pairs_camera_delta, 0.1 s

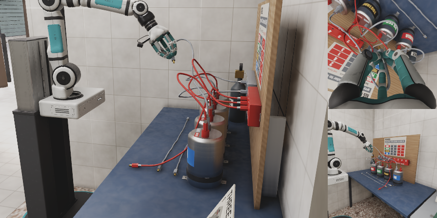R 35 -256 1479, 57 82 4, 54 -41 74, 12, tips 0 -11 146, 13 -4 146, 9 13 146, -8 11 147, -11 -4 146. Base. Camera 635, 0 -96 -29

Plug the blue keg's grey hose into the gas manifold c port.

position x=+37 y=-7 z=-6 rotation rx=-10.1 ry=-8.6 rz=-6.1 grip=-12 thumb thumb_x=+0 thumb_y=+13 thumb_z=-7 index index_x=-18 index_y=+6 index_z=-11 middle middle_x=-11 middle_y=-16 middle_z=-11 ring ring_x=+14 ring_y=-15 ring_z=-12 little little_x=+15 little_y=+5 little_z=-10 | base forward=+0 left=+0 turn_left=+0.0
